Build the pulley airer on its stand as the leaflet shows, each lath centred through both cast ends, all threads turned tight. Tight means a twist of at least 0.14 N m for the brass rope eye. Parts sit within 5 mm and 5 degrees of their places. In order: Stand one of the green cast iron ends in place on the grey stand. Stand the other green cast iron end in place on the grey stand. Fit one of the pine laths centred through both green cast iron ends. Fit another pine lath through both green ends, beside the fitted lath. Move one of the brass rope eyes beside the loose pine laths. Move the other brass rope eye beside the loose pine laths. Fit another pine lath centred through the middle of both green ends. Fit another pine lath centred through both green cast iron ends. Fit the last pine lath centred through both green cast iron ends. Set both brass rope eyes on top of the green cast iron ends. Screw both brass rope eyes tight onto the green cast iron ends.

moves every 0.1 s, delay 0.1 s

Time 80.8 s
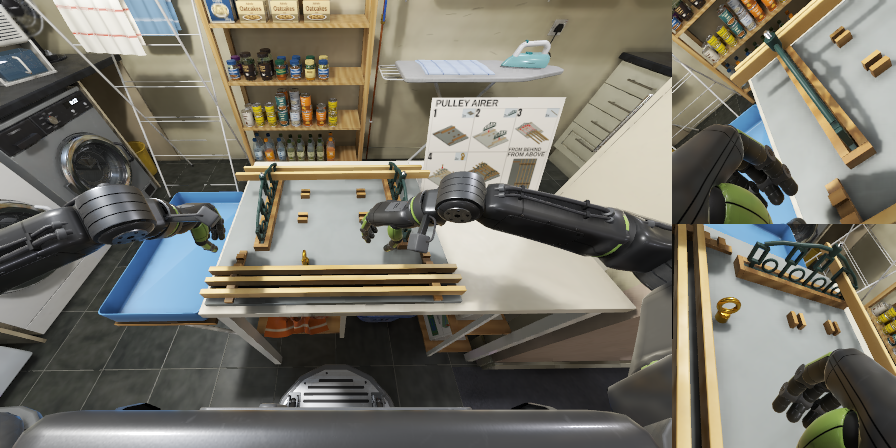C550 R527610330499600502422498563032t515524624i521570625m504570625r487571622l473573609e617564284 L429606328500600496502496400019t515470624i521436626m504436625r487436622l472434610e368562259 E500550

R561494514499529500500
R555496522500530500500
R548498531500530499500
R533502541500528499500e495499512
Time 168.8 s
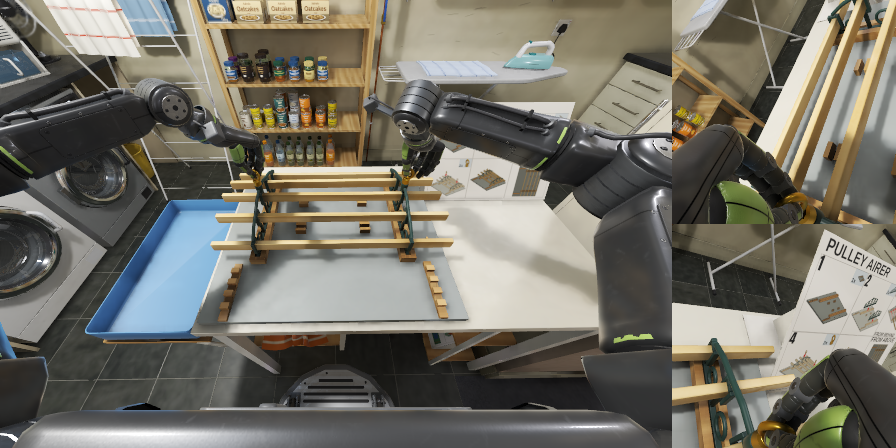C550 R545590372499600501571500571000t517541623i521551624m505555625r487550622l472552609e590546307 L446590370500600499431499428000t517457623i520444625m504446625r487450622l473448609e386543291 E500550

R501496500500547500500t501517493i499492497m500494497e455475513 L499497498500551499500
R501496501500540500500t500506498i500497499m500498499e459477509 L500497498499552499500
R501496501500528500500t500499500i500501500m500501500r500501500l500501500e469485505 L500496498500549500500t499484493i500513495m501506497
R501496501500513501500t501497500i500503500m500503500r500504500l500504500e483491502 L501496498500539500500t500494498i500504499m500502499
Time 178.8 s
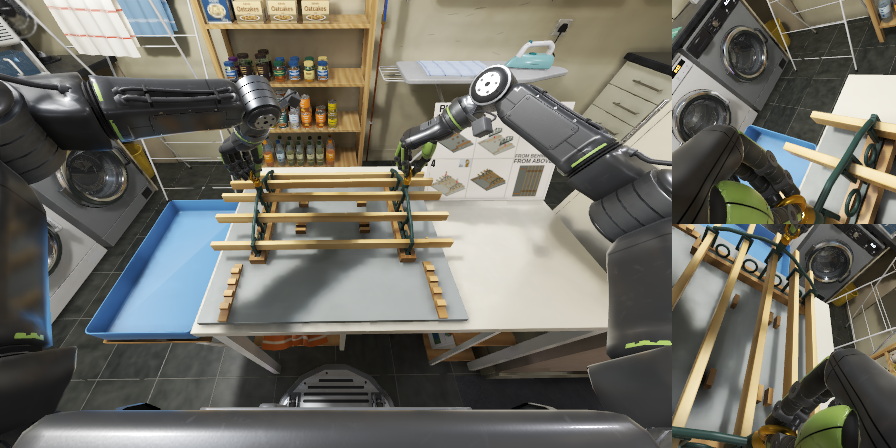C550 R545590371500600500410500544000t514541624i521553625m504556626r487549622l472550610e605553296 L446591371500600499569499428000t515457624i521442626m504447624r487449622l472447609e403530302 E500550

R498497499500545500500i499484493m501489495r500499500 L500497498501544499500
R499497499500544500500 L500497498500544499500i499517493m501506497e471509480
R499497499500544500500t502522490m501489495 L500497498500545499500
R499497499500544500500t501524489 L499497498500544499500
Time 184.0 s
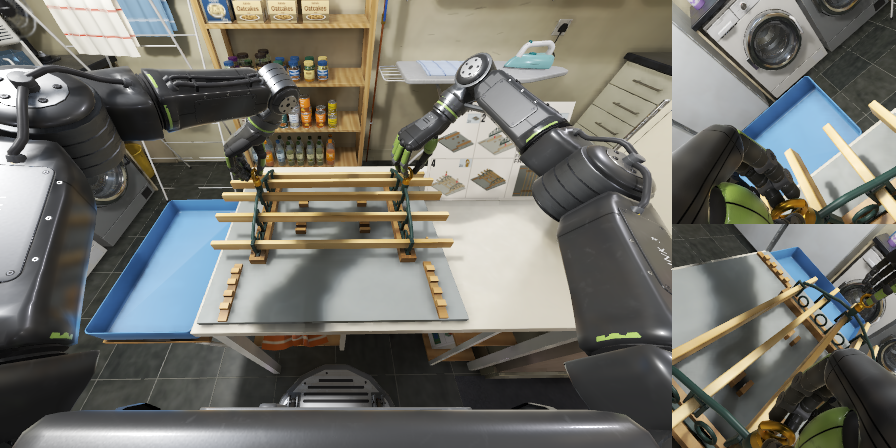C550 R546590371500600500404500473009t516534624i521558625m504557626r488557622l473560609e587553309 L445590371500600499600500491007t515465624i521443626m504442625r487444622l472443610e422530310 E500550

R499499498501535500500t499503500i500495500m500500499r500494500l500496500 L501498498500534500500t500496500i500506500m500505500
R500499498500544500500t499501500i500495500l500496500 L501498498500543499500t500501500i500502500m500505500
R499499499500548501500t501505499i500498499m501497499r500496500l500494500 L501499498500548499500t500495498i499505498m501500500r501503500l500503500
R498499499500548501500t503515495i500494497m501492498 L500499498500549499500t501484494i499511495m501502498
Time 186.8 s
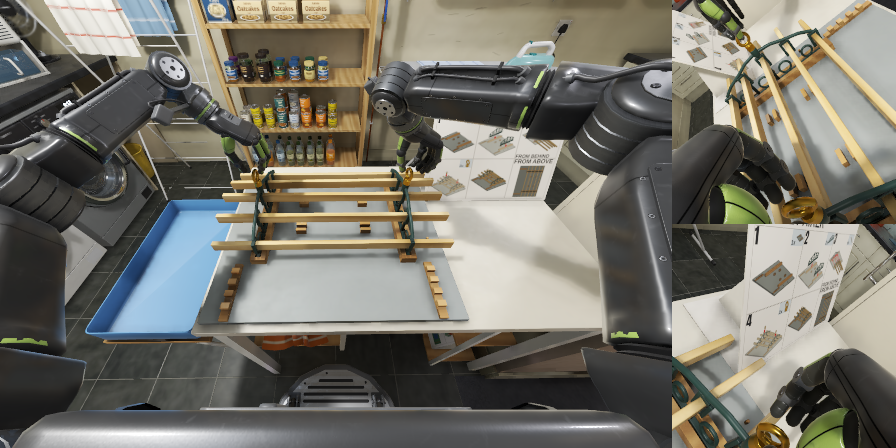C550 R545585372500600501581500559023t515528624i522565625m504566625r488565622l473566609e586528305 L445586370499600498403499474024t515473624i521432625m504435625r488435622l472434609e393549298 E500550

R501498498500453500500m500499500 L503498499501453500500l500499500
R501499499500455500500 L502499500500455500500t500499501
R501500499500456500500 L502499500500455500500
R501500498500456500500 L502499500500455500500
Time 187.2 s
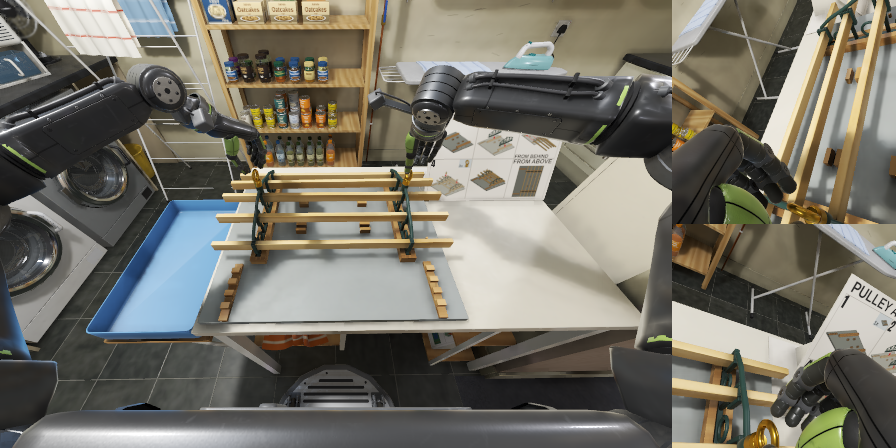C550 R545585372500600501525499597023t515528625i521565625m504565625r487566621l472568609e600532297 L446586370500600498442499419023t515472624i521434625m504435625r488435622l472432609e386544291 E500550

R501499498500457501500e522513486 L502499500501456500500e508482504
R501499498500457501500 L501499500500457500500
R502499499500458501500 L500498500500457500500
R501499499500458500500 L500499501500458500500e524487518
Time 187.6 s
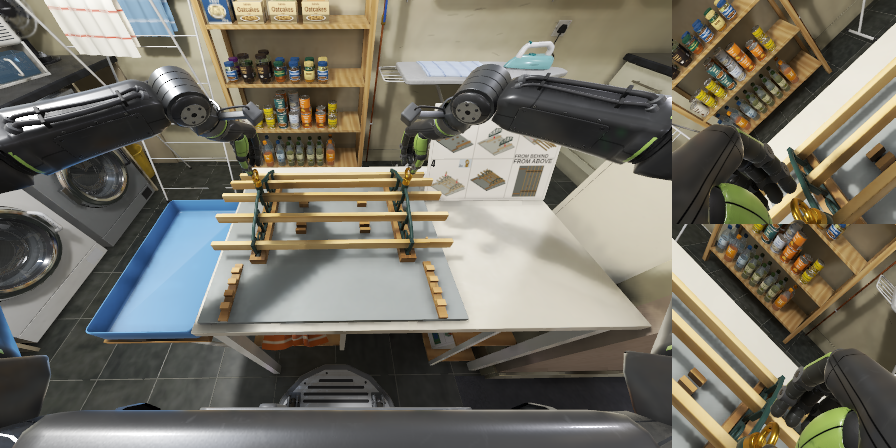C550 R545584371500600501462499592023t515528625i521565625m504565625r487566621l472568609e608537293 L446586371501600499502499400022t515471625i521434625m504435625r488435622l473432609e391538295 E500550

R501499499500459500500 L500499501500458500500
R500499499500456500500e489533516 L499499500500456501500
R500500499500452500500e479539523 L499500500499452501500
R502503498500451500500 L500501500499451500500
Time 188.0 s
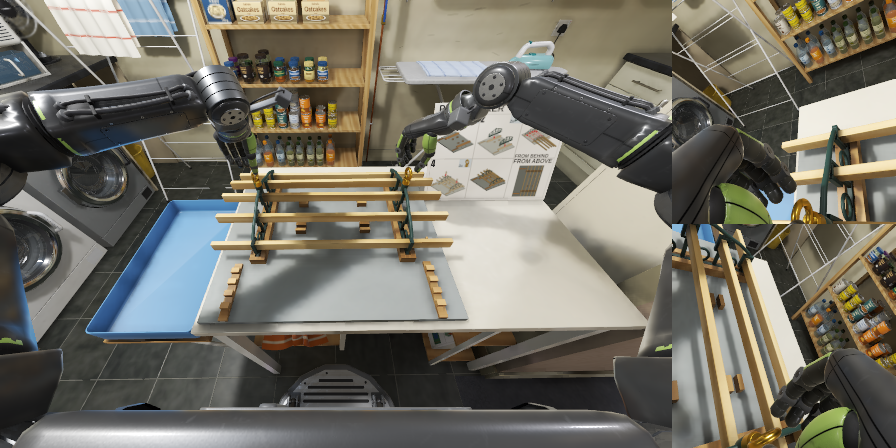C550 R545584371500600501414500552023t515528625i521565625m504565625r487566621l472568609e604550298 L446586371501600500561500421022t515471625i521434625m504435625r488435622l473432609e403533303 E500550

R501503498500454500500 L500502499499454500500
R500502498500461500500 L499503498499462500500e535499515
R499502498500473499500 L499503497499473500500e528493509
R499500497501484499500 L499501497500484501500
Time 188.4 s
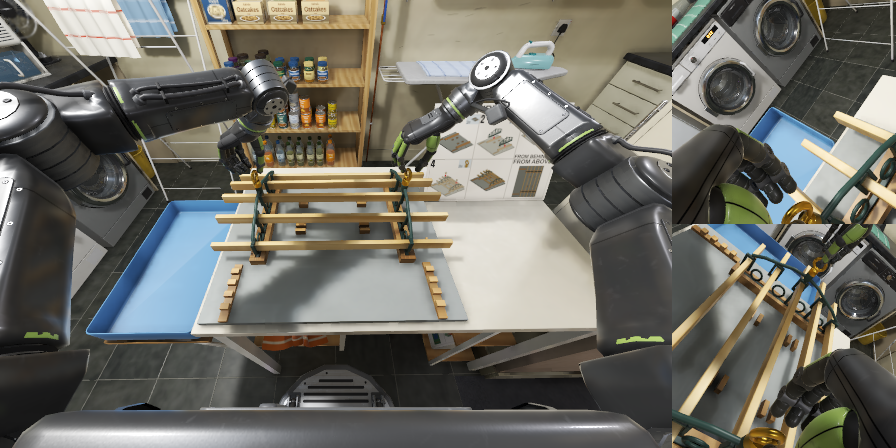C550 R546586371499600500400499493023t515528625i521565625m504565625r487566621l472568609e591552306 L445587371501600500596499471022t515471625i521434625m504435625r488435622l473432609e417532309 E500550

L500499498500493501500
hold
hold
L499500499
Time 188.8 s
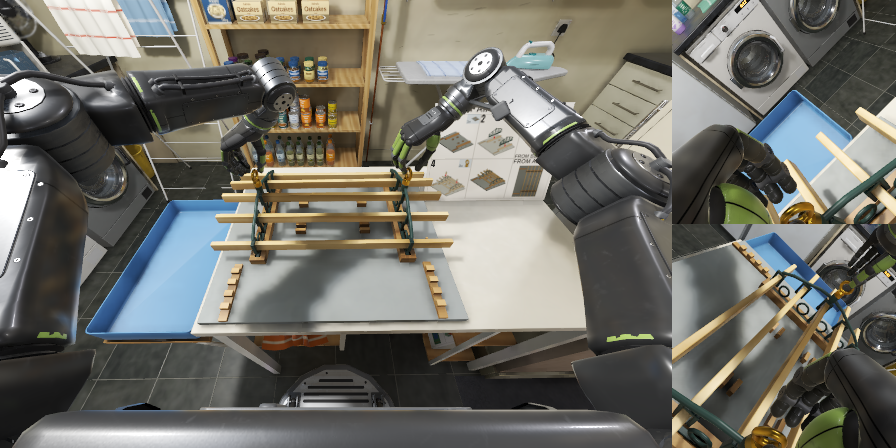C550 R546586371500600501401500483023t515528625i521565625m504565625r487566621l472568609e589552308 L446587371500600500598500481022t515471625i521434625m504435625r488435622l473432609e419532310 E500550

hold
hold
hold
L499499499
hold
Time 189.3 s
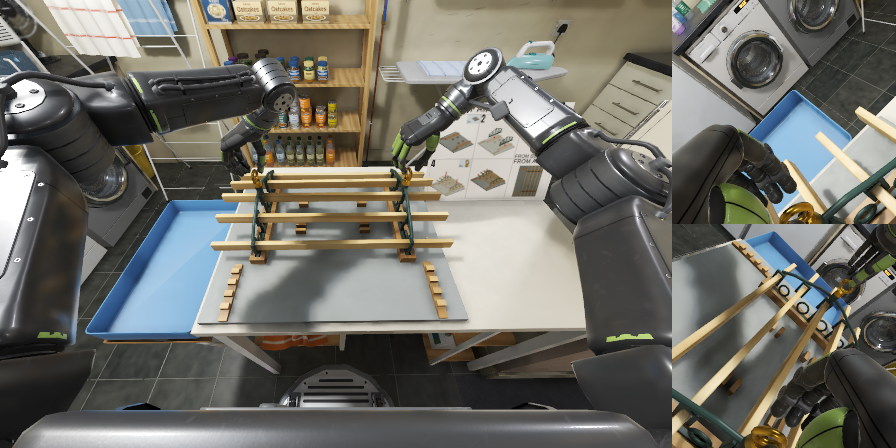C550 R546586371500600501401500484023t515528625i521565625m504565625r487566621l472568609e589551308 L445587371500600500598500481022t515471625i521434625m504435625r488435622l473432609e419532310 E500550

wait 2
R500504499500498500500t500506499i500497500m500495500r500496500l500495500 L499504494500495499500t500494499i500504500m500505500r500506500l500505500e504495500
R500508499 L499508490500491499500e506493500
R500509499500498500500t500506500i500497501m500495500r500496500l500494500 L500507493500492500500t500494500i500504500m500505500r500506500l500505500
R500505499500500500500i500497500m500495500r500496500l500494500 L500505497500496500500t500496500i500504500m500505500r500506499l500505500
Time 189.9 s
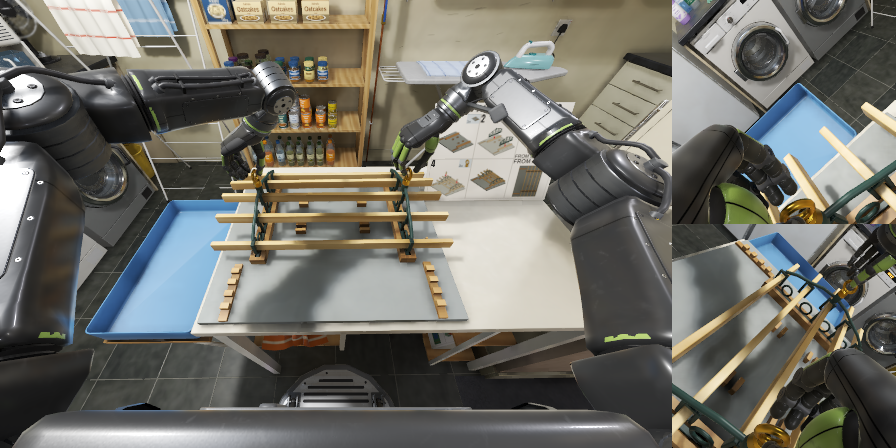C550 R546588371500600501402500482016t515532624i521563625m504562625r487563621l472564609e589552308 L445589370501600500599499487015t515467624i521437625m504438625r488439622l472436609e420530309 E500550

R500502498500504500500t500503500i500496500m500495500r500496500l500494500 L500502499500502500500t500497500i500504500m500505500r500506500l500504500
R499500498500509500500t500504500i500495500m500495500r500496500l500494500 L499500499500508500500t500496500i500504500m500505500r500506500l500505500
R499499498500516500500t500505500i500496500m500497500r500496500l500494500 L499499498500516500500t500496500i500505500m500505500r500505500l500505500
R500499498500523500500i500495500m500501500r500496500 L499499498501522499500t500496500i500505500m500505500l500505500
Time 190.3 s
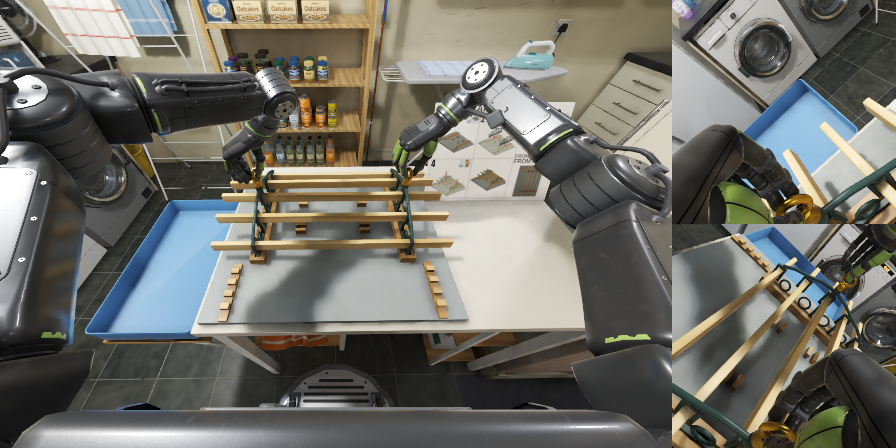C550 R545590371500600501400500490006t515537624i521558625m504556626r487558621l472556609e593554306 L445591369500600500598500482004t515463624i521442625m504444626r488447622l472442609e417530309 E500550

R500499499500531500500t500499500i500495500r500496500 L499499499501530499500t500501500i500505500m500500499l500504500e477495489
R499499499500538500500i500495500r500495500 L498499499500537500500i500505500m500499499
R498499499500541500500t501506498i499498499m500497499r500496500e526494480 L498499499500540500500t500487495i500506497m500504498r500503500l500504500
R498498499500542501500t502520493i499493496m501493497 L499499500501540499500t501476490i500510495m501507497
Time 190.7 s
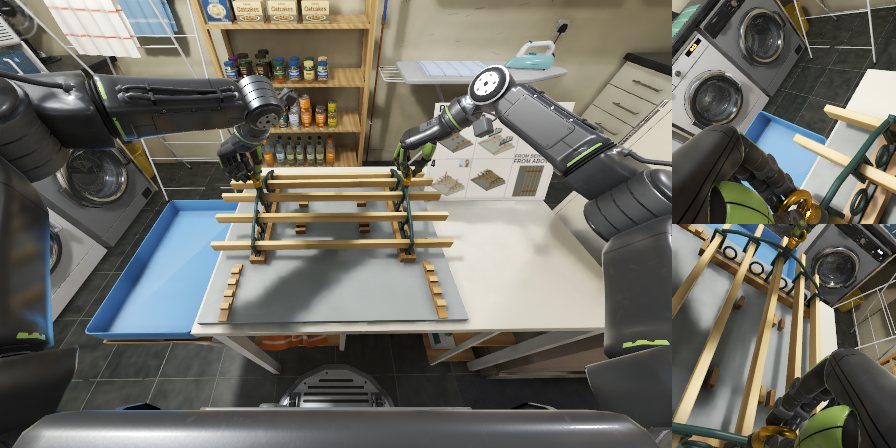C550 R545590371500600500407500538005t514536625i521553626m504559626r487552621l472553609e604554298 L445591369500600499579499439003t516464625i521446626m504446625r488449622l472447609e405529303 E500550

R499498499501542501500t504530487i499489494m501490496 L499498500501540499500t502468484i499514492m501510496
R499498499501542500500t504530486i499486493m501490495 L499497500501540499500t501474488i499512494m501508496
R498497499500542500500t504526487i499485493m500489495 L499497500501540500500t500479491i499510496m500508497
R499497500500542501500t504525488i498484493 L499497500501540500500t500478490i500511495m500509496
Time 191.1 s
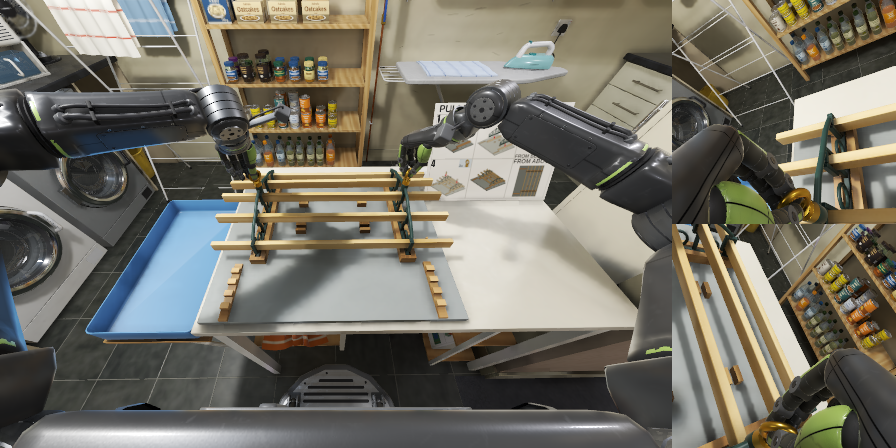C550 R545590371500600501440499580000t515543623i522553625m505558626r487551621l472553609e609551294 L445591369501600499539499408000t517458623i520447624m504447625r488452622l472449609e395531297 E500550

R499497500500542501500 L500497500500540499500t501475488i500513494
R499497500499542500500i496485493e482489515 L500497501500539499500t501474487i499515493m501509495
R499497500499542500500 L500497501501534499500t499474487e491508493
R500497500499541499500 L500497500501527499500m501507496
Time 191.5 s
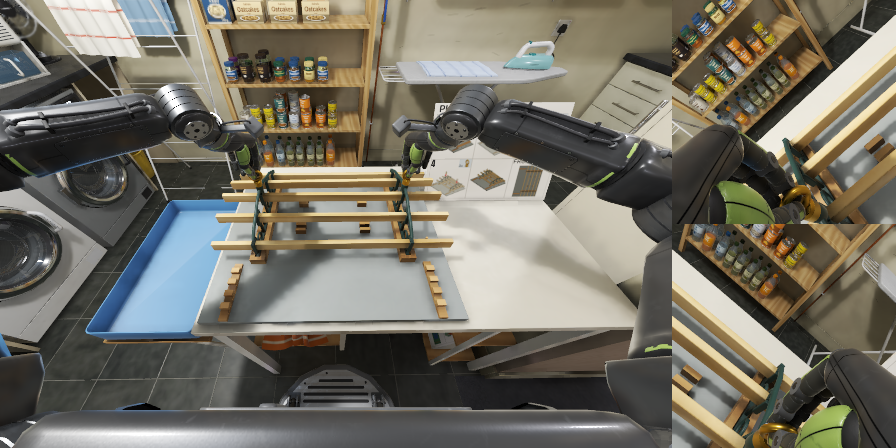C550 R545590371499600501504499600000t513542623i520551624m504558626r487551621l472553609e604546298 L445591370500600499475499403000t519457623i519446625m503449624r488452622l472450609e386537290 E500550

R501497501499536499500 L500497500500525499500t497478490i502515494m501506497
R501497500499530500500t508526487i499488494m501486493 L501496500500524500500t497477489i503516493m501506497
R501497500499527500500 L501496500500521500500t495476488i502518492
R501497499499525500500t511527487i500490495m500485493 L502497499500518499500t492476488i500516493
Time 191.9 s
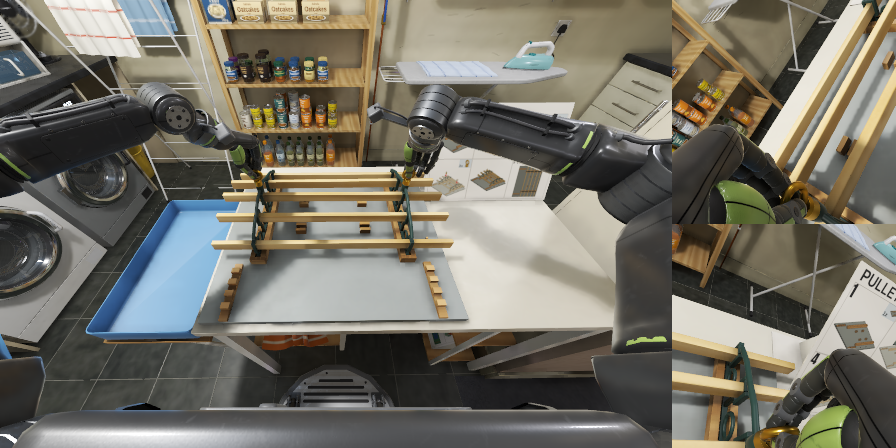C550 R545591372499600502550499587000t509542623i519550623m505561626r487551621l472553609e595545304 L444591371501600500443500418000t523457623i521445625m504452623r488452622l472450609e386541290 E500550

R501497499499522500500 L502497497500511499500t490475487m500503498
R501497499499518500500t515527487m499483492 Lm500501500
R501497498499511500500t517527488i500493497m500484494e489496505 Lt488476487
R501497498499505500500t518527488i500495498m501478490 L502498497499499500500
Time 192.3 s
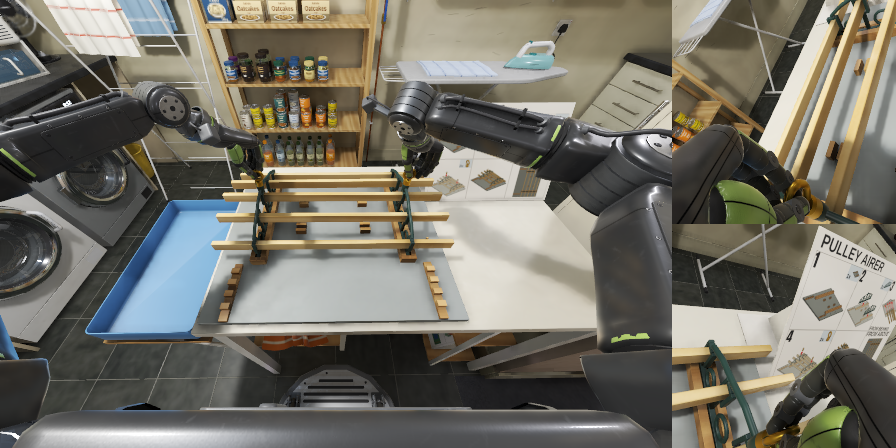C550 R545591372500600502572499570000t507542622i520547622m503564628r487551621l472553609e590545307 L445591371501600500434501425000t524456623i522444625m504454622r488452622l472450609e386542290 E500550

Rt514523489i500492496m502483492 L502498497499487500500t486476487e501491499
R500496500499499500500 L501498497499473500500
R500496500499486500500i499490495r500499500l500499500 L500497497499464500500
R500496501500472501500 L501498498499461500500t492479489
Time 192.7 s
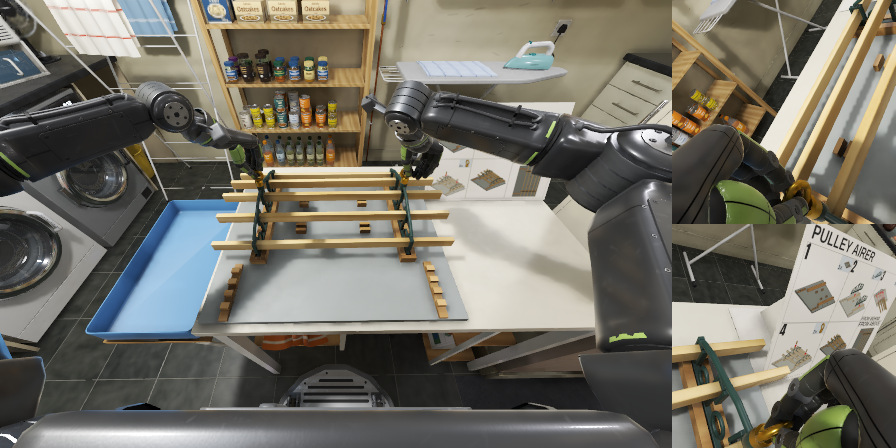C550 R545591371500600501571499570000t513546622i522546622m503556625r487551621l472553609e591544307 L444591370501600500456500410000t522456623i523445625m504450624r488452622l472450609e386538289 E500550

R501497500500461501500i496490494m502489494 L502497498500465500500t495490496i498507497m501504498
R501497500500453500500t508520490i494489494m501493496 L502497499500473500500t502500500i500498500m501504498
R500497500500457500500t502510496i495493496m500498499e525503482 L501497499500483500500t503502500i500495501m501504498r500497500l500497500
R499496500501467500500t498500500i499498499m499502501r500501500l500501500 Lt503503500i501493501m500501498r500495500l499495500
